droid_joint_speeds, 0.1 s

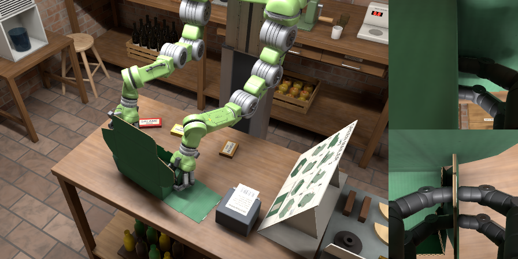R joints -8 17 77 15 29 -107 135, 683 -135 122, 37 -3 -93, -7 -100 1, 0, tips 19 -3 128, 18 11 129, -18 12 129, -18 -3 129. L joints -8 15 38 58 30 -101 -57, 686 111 10, 45 -5 -89, 11 99 0, 0, tips 18 10 129, 18 -5 129, -18 -7 129, -18 8 129. Torso joints 631. Base. Camera 1350 647 1071, -61 -41 -67, -55 83 -1

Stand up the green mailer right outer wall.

[-0.30, 0.23, -0.38, 0.16, -0.32, -0.20, 0.25, 1.00, 0.000, 0.000, 0.000, 0.000, 0.000, 0.000, 0.000, 0.000, 0.000, 0.000, 0.000, 0.000, 0.00, -0.05, 0.08, -0.08, -0.03, 0.07, -0.03, 1.00, 0.000, 0.000, 0.000, 0.000, 0.000, 0.000, 0.000, 0.000, 0.000, 0.000, 0.000, 0.000, 0.012, 0.000, 0.000, 0.00]
